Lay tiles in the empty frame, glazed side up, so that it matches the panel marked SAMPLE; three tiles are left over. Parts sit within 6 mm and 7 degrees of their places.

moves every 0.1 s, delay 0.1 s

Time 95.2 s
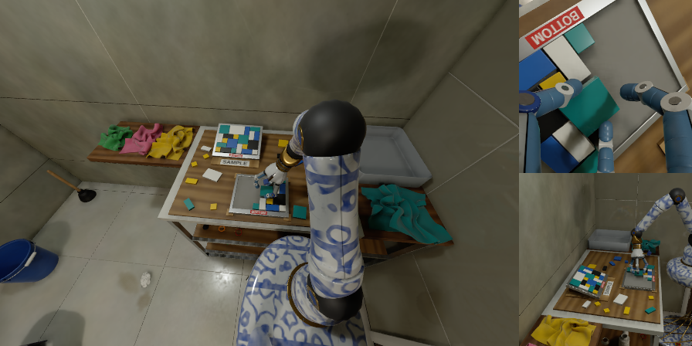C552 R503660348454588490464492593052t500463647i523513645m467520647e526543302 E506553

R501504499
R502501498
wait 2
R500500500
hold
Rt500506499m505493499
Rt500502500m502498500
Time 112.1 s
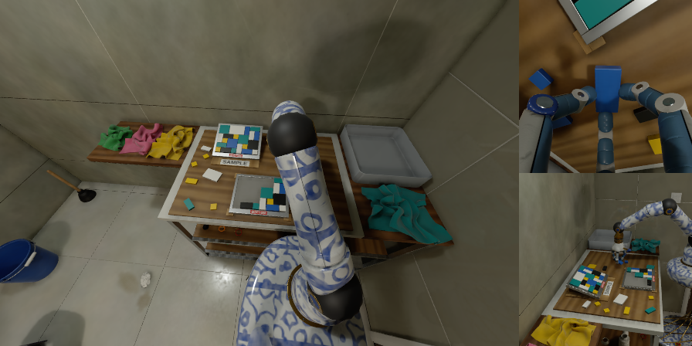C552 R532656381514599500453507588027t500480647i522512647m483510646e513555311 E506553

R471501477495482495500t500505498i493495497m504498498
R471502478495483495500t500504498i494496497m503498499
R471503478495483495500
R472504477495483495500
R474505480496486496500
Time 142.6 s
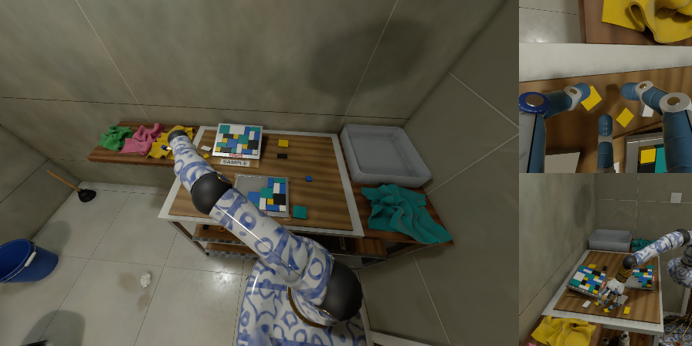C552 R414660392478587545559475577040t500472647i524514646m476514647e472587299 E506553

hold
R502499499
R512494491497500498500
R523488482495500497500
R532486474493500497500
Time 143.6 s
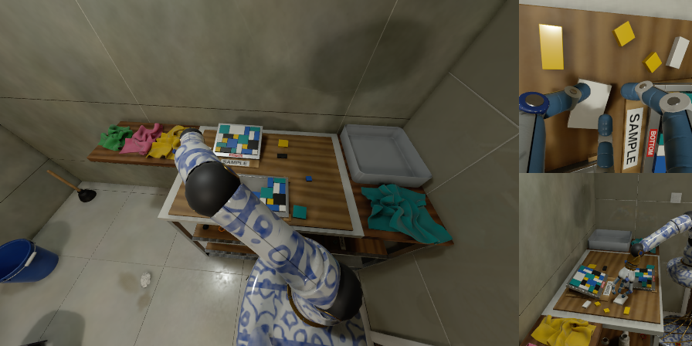C552 R438654372485594529557484581040t500472647i524514646m476514647e481560286 E506553

R542500466490500495500
R541500467490500494500
R541500467490500494500
R541501467490500495500
R541503467491500495500
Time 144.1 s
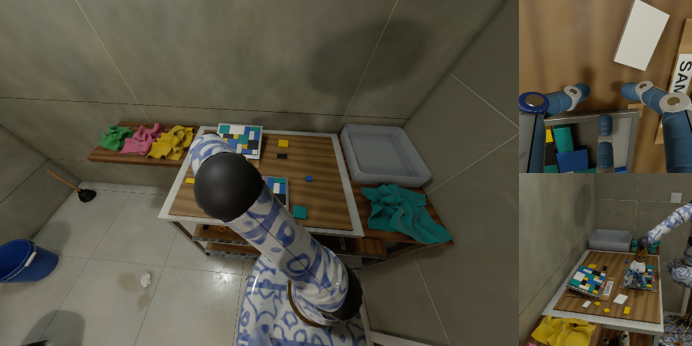C552 R461654353493599513556493583040t500472647i524514646m476514647e492548280 E506553

R539505468491501495500
R532506474492501496500
R524506481494500497500
R514504489
hold
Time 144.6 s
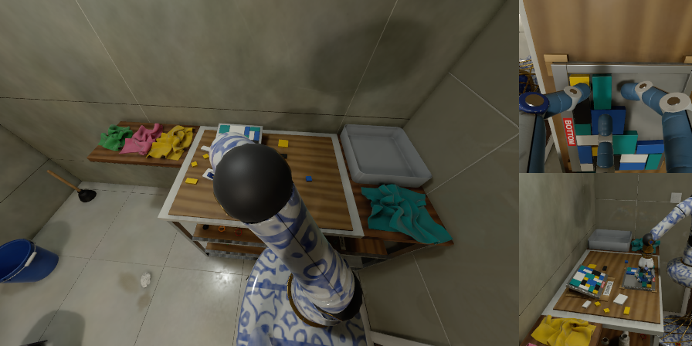C552 R478657339499600501556500583040t500472647i524514646m476514647e498543278 E506553

hold
hold
R502499502493500496500e490509507
R505499503487500493500
R505501505485500493500
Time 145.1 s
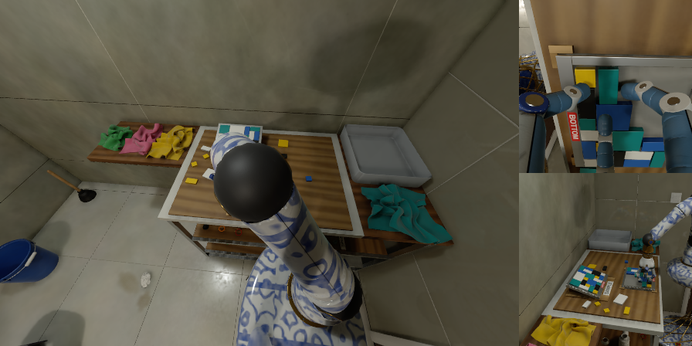C552 R479657339503600494556503583040t500472647i524514646m476514647e494547282 E506553

R505502504486500493500
R505504503488500494500
R504507502489500495500
R502509501
R501510501
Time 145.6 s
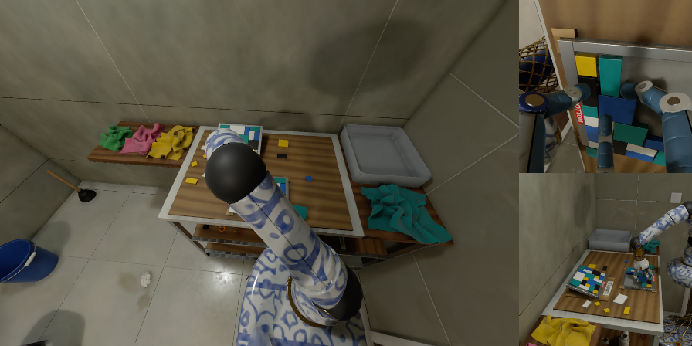C552 R482659340515595471557516581040t500472647i524514646m476514647e489556292 E506553

R500509500
R500507500
R500504498
R500501497
R500499496
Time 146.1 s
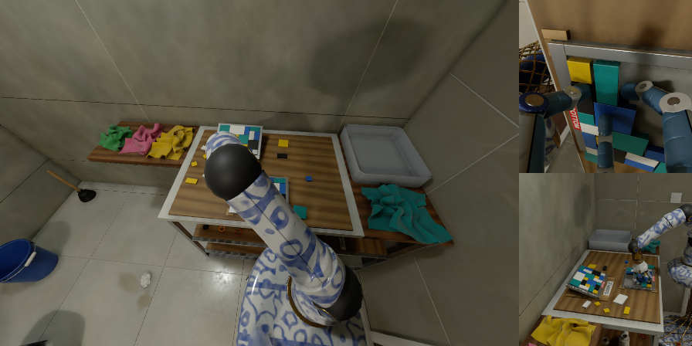C552 R482663339515595471557516581040t500472647i524514646m476514647e488557292 E506553

R500499496
R500500496
R500500497
hold
R500499500
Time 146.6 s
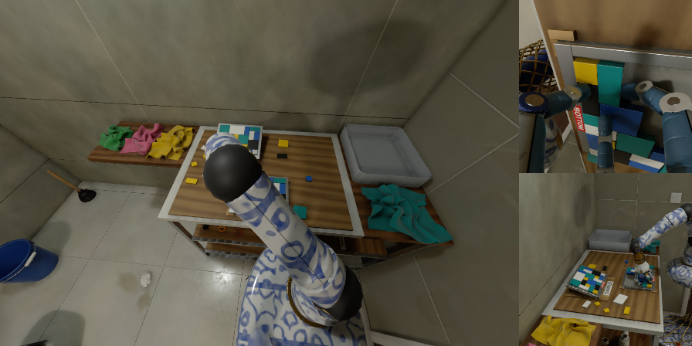C552 R482663338515595471557516581040t500472647i524514646m476514647e488556291 E506553

R500494500
R500489501
R500487501
R500489501
R500493500
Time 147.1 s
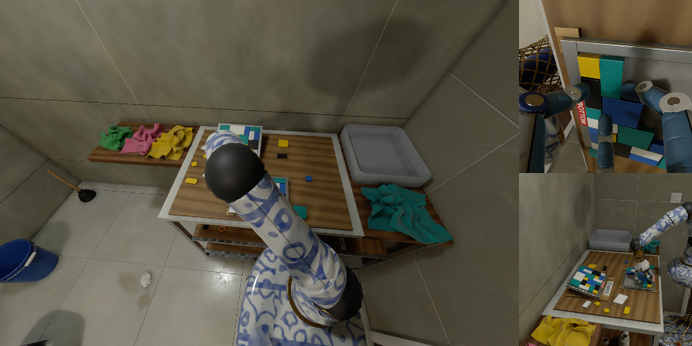C552 R482658338514595471557516581040t500472647i524514646m476514647e490554290 E506553

hold
hold
hold
R488496510504500502500
R474493520508500504500e494503497
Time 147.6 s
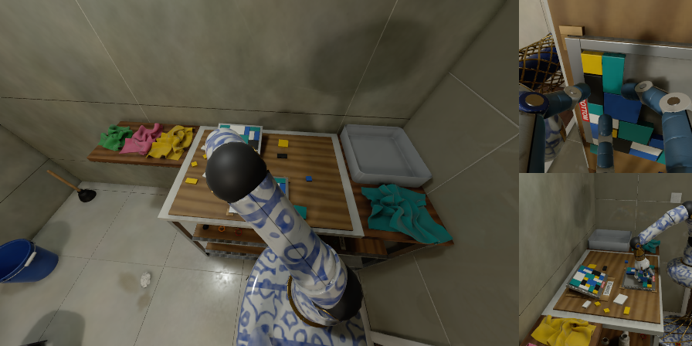C552 R479656340513595473557515581040t500472647i524514646m476514647e490554290 E506553

R465493527511500506500e491506497
R461494531514500507500e492507499
R459496533515500507500
R457498534515500507500
R457500533515500507500
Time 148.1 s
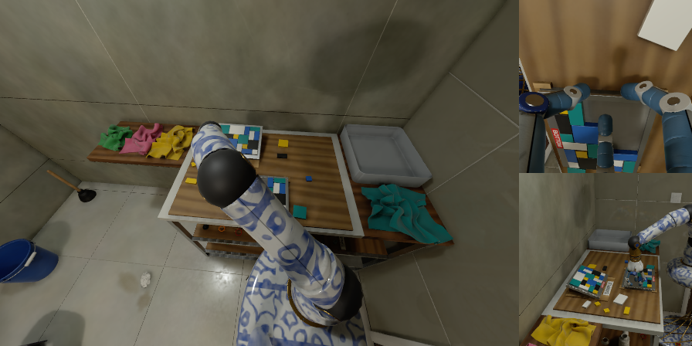C552 R458654357502600496556502583040t500472647i524514646m476514647e485559290 E506553

R458500533515500508500
R458499534515500508500
R458500534515500508500
R457501533515500508500
R458502533515500508500
